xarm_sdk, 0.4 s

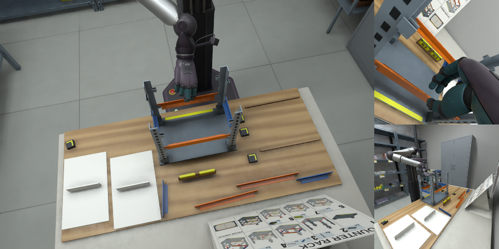R 470 -147 171, 8 -19 -98, 100 -2 8, 15, tips 15 32 125, 24 61 125, 7 62 125, -10 41 65, -21 39 59. Base. Camera 1030 -212 992, -47 4 -88, 19 98 -5
arm.set_servo_cartesian([470.1, -146.8, 171.3, 175.1, 11.1, 87.9])
arm.set_gripper_position(129)
arm.move_thumb(14.8, 31.9, 124.6)
arm.move_index(23.7, 61.2, 125.3)
arm.move_middle(6.5, 61.7, 125.4)
arm.move_ring(-10.2, 40.9, 64.6)
arm.move_little(-21.1, 38.7, 58.7)
base.move(0.0, 0.0, 0.0)

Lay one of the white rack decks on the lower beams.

arm.set_servo_cartesian([470.0, -147.1, 275.2, 175.1, 11.0, 88.4])
arm.move_thumb(14.8, 31.8, 124.8)
arm.move_index(23.7, 61.3, 125.3)
arm.move_middle(6.5, 61.8, 125.4)
arm.move_ring(-10.2, 39.9, 65.9)
arm.move_little(-21.2, 38.7, 59.4)
base.move(0.1, -0.1, 0.0)
